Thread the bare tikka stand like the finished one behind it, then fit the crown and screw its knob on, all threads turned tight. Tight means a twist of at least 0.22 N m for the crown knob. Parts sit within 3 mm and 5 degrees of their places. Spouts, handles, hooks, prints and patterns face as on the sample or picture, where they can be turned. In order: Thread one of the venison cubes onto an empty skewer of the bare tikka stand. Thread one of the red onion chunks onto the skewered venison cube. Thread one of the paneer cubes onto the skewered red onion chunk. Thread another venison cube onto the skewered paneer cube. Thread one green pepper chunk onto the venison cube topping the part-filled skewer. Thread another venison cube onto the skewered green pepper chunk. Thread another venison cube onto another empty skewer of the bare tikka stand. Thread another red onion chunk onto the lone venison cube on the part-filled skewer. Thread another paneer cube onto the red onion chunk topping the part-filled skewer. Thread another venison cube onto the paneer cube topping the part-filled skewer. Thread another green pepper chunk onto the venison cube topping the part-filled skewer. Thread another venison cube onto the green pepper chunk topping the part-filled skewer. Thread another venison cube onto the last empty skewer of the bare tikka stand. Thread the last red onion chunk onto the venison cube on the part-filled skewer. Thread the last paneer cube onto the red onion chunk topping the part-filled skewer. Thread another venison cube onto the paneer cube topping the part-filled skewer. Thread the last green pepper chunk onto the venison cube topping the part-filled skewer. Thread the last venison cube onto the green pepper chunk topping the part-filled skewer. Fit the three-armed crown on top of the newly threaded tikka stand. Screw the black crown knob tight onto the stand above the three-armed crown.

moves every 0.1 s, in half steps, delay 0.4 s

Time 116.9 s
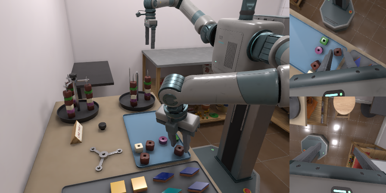C526 R507566580500600500475500597128e565494643 L531615380519595526580500440039e596531335

L502510501
hold
hold
L502500501
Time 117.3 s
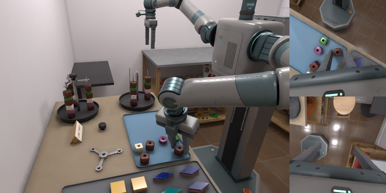C526 R507566580500600500475500597128e565494643 L531617380519595526580500440039e596532335

L502500501500500500487
hold
hold
hold
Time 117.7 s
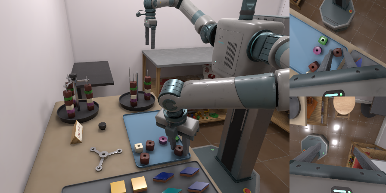C526 R507566580500600500475500597128e565494643 L531618380519595526580500440039e596533335

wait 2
L502476501
L500450506
L487428532500502500500
L476420566e458462520
L464422595500504500500e435456531
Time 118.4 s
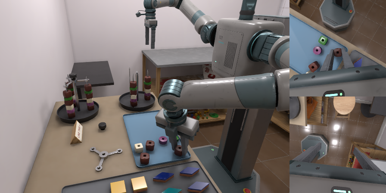C526 R507566580500600500475500597128e565494643 L531618380519595526580500440029e596532335

L459426609500506500500
L459430615500508500500
L459430615500510500500
L461432618501510498500e411460557
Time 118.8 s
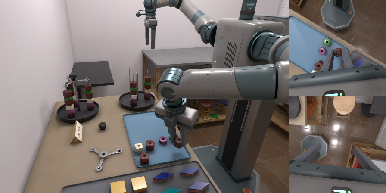C526 R507566580500600500475500597128e565494643 L529608386520595526580500439029e591527338

L461430618502508501500e414456562
L461432618502508501500e414456568
L461432618502508501500e420458570
L459434615502510501500e417462578
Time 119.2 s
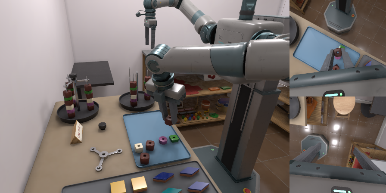C526 R507566580500600500475500597128e565494643 L522596405521595524577499436029e578520345

L457434616502510501500e419460585
L454438618500510500500
L452442617500508500500
L450446618500508500500
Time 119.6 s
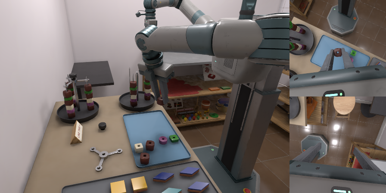C526 R507566580500600500475500597128e565494643 L515585424522595523573499432029e565513357

L448452618502508501500
L443460618502510501500e427482617
L437466618501510503500
L433476619501510503500
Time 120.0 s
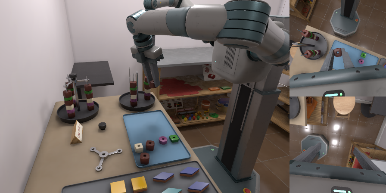C526 R507566581500600500475500597128e565494643 L507575444524595522570499428029e552507372

L429484618501508503500
L426494614502508501500
L425500610
L435508594499504502500
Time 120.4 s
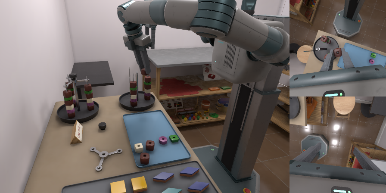C526 R507566581500600500475500597128e565494643 L497569463525595521566499425029e540505392

L447512575499502502500
L468510544
hold
hold
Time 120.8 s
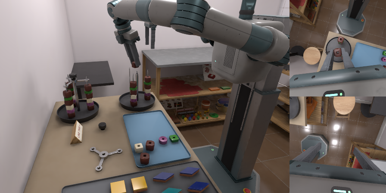C526 R507566581500600500475500597128e565494643 L485568482527594520562499422029e531508415

hold
L503498499
hold
L502500501e499500510
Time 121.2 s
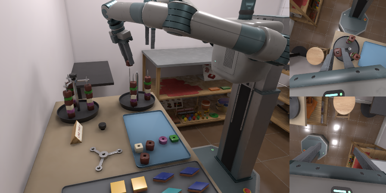C526 R507566581500600500475500597128e565494643 L479570490526594520562499421029e529510424

L503504499e499500508
L503512497
L505522497
L505540497
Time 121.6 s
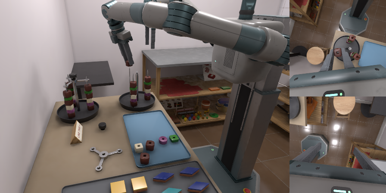C526 R507566581500600500475500597128e565494643 L479570490526595520562500421029e529510424

L503562499
L503588499
L501616498
L501636498
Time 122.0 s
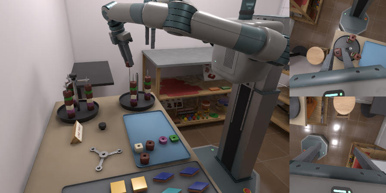C526 R507566581500600500475500597128e565494643 L479572490526595520562500421029e529511423

L503644499e488576498
L503646499
L503644499
L503628499
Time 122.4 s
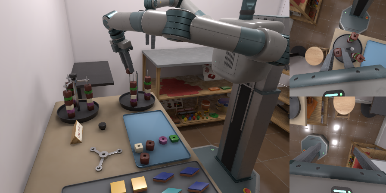C526 R507566581500600500475500597128e565494642 L479585490526594520562500421029e527520422

L503598499
L503562499
L503534499
hold
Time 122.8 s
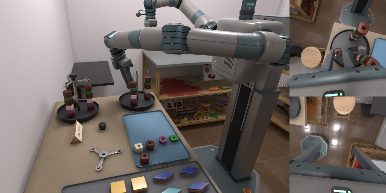C526 R507566581500600500475500597128e565494643 L479607490526594520562499421029e526532422

hold
hold
hold
L503504499
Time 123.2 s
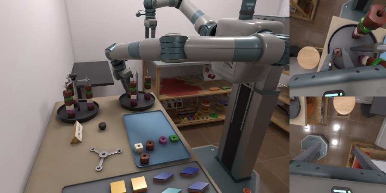C526 R507566581500600500475500597128e565494643 L479616490526594520562500421029e525535422

L503498499499500502510
hold
hold
hold
L501490496
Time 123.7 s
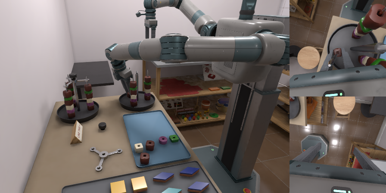C526 R507566581500600500475500597128e565494643 L479616490526594520562500421032e525536422

L496474492
L487450487
L475420479
L466396470500500500503
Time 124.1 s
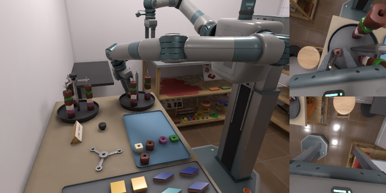C526 R507566581500600500475500597128e566494643 L479616490525595520562500421039e525535422

L460384457
L463384441
L474394422
L486408403e514454465
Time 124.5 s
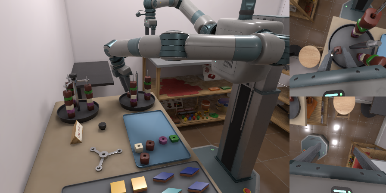C526 R507566581500600500475500597128e565494643 L476608488525595520562500421041e526530422

L505430386e518460434
L521450374e526466410
L539474370e536478387
L550492369e540490381
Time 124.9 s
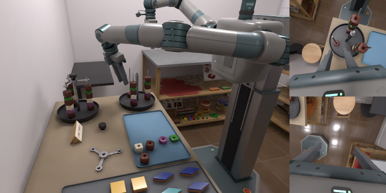C526 R507566581500600500475500597128e565494643 L470590479525595520562500421042e527522420

L562508373e548496377
L567518377e553502381
L572526381e558508382
L574534386e563514388
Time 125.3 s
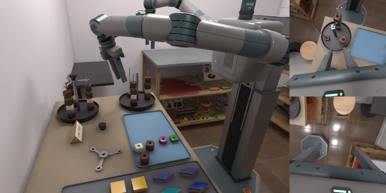C526 R507566580500600500475500597128e566494643 L473582458525595520562500421042e533516402

L577540389e565518395
L581544392e567522400
L582548395e572526404
L583550397e575528409
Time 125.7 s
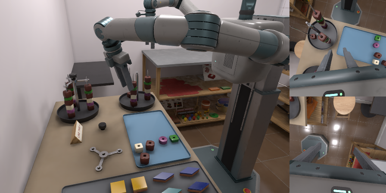C526 R507566581500600500475500597128e566494643 L483585438525595520562500421042e542517381

L586554402e577528416
L587556405e579528421
L586560407e579530427
L584562412e577532435
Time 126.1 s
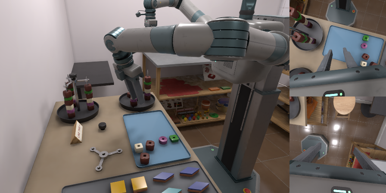C526 R507566581500600500475500597128e566494643 L495593421525595520562500421042e555520364

L573560427e563530450
L556554445
L536536468
L518518485
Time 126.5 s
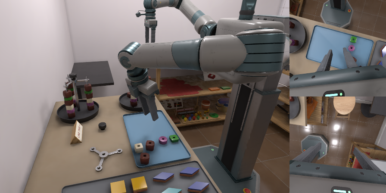C526 R507566580500600500475500597128e566494643 L509602405525595520562500421042e568525351

hold
hold
hold
hold
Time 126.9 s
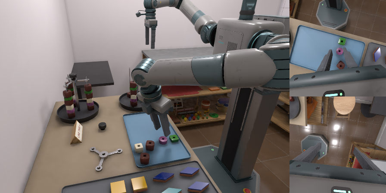C526 R507566580500600500475500597128e566494643 L517611396525595520562500421042e575528346

L503516499
L503532499
L503548499
L503548499
L503534499
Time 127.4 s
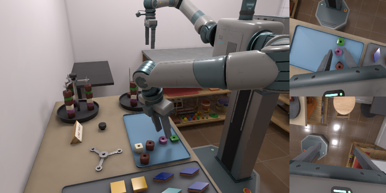C526 R507566580500600500475500597128e565494643 L518611396525595520562500421042e575528346

L502518501
hold
L502500501500500500484
hold
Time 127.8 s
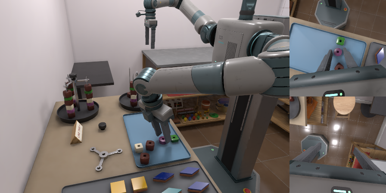C526 R507566580500600500475500597128e565494643 L518618396526595520562500421042e574532346

hold
hold
hold
hold
hold
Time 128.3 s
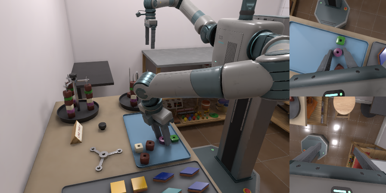C526 R507566580500600500475500597128e566494643 L518620396526595520562500421042e574533346

hold
hold
hold
L502474501
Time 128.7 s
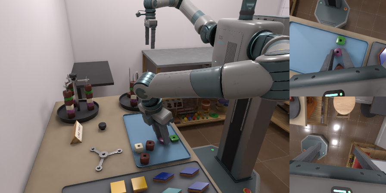C526 R507566580500600500475500597128e566494643 L518620396526595520562500421029e574533346

L500446506
L489422534e482460515
L477414568e459452533
L468412597
L464416613
L465416617
L467418618
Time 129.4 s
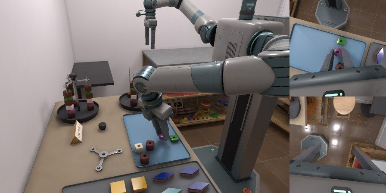C526 R507566580500600500475500597128e565494643 L517612398525595520562500421029e572528348

L469418616e434454571
L471418617e437450576
L471416619
L472420621
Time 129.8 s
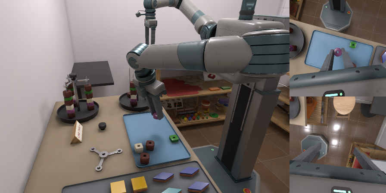C526 R507566581500600500475500597128e565494643 L511598416526595519562499421029e562520357

L470422621
L468428622e442462597
L461436624e441466607
L454446626e440474617
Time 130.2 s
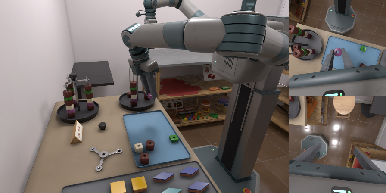C526 R507566581500600500475500597128e565494643 L505584436526595519562499421029e552512370

L445460627e439486625
L435472624e440498634
L428486621e442510643
L423498616e446522649
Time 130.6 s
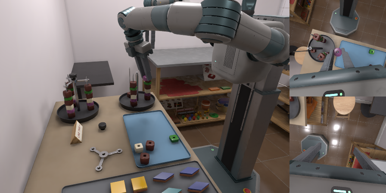C526 R507566581500600500475500597128e565494643 L499573456526595520562499421029e543506387

L431508599e454530637
L442514578e468528616
L463512547
hold
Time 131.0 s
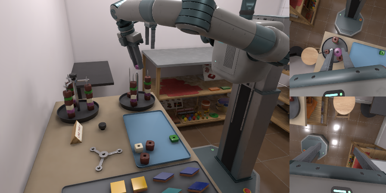C526 R507566581500600500475500597128e565494643 L489569477526594520562499421029e533506409

hold
hold
hold
hold
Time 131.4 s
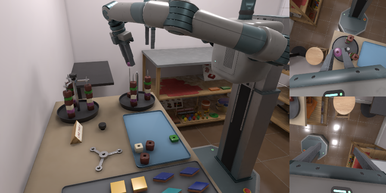C526 R507566581500600500475500597128e565494643 L479571490526594520562499421029e529510424

L502502501
L503508499
L504518499
L505530497
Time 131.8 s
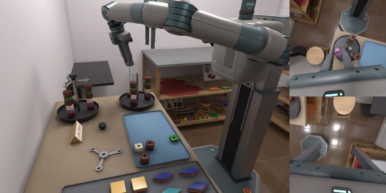C526 R507566580500600500475500597128e565494643 L479571490526595520562500421029e529510424

L503548499
L503564497
L503586499
L503606499
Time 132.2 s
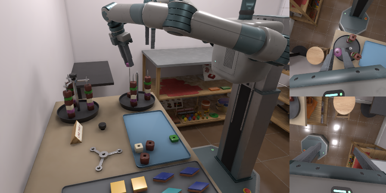C526 R507566581500600500475500597128e565494643 L479573490526595520562500421029e529511424

L503618499
L503620499
L503620499e491568501
L503616499e492564506
